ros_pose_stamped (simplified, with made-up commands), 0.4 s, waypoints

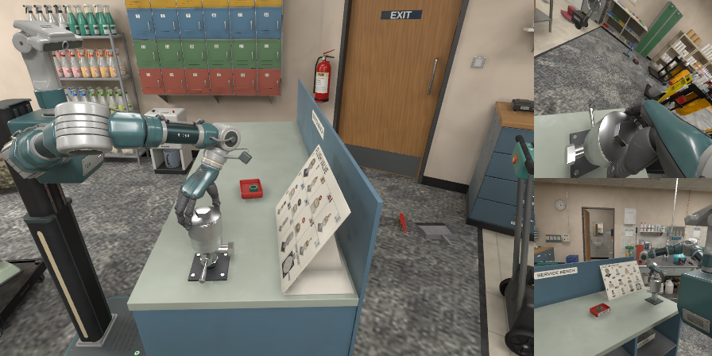R 523 -238 181, 0 -1 -100, -66 -75 1, 87, tips 10 -4 124, 19 99 125, 2 97 125, -13 90 122, -28 92 108. Base. Camera 699 -910 648, 0 89 -46, 100 0 -1
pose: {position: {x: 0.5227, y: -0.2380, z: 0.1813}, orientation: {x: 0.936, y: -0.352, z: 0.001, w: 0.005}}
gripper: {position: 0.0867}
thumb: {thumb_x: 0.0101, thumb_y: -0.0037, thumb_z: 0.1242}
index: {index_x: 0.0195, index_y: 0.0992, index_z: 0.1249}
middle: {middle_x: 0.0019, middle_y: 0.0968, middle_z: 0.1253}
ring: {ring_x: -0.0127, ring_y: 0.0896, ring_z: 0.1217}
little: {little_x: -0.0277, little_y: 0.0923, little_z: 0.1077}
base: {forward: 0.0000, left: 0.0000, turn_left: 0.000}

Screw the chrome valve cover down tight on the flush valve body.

pose: {position: {x: 0.5253, y: -0.2410, z: 0.1802}, orientation: {x: 0.932, y: -0.362, z: 0.004, w: 0.005}}
gripper: {position: 0.0926}
thumb: {thumb_x: 0.0111, thumb_y: -0.0073, thumb_z: 0.1246}
index: {index_x: 0.0193, index_y: 0.1018, index_z: 0.1248}
middle: {middle_x: 0.0027, middle_y: 0.0993, middle_z: 0.1253}
ring: {ring_x: -0.0128, ring_y: 0.0945, ring_z: 0.1218}
little: {little_x: -0.0279, little_y: 0.0965, little_z: 0.1066}
base: {forward: 0.0001, left: -0.0001, turn_left: -0.001}
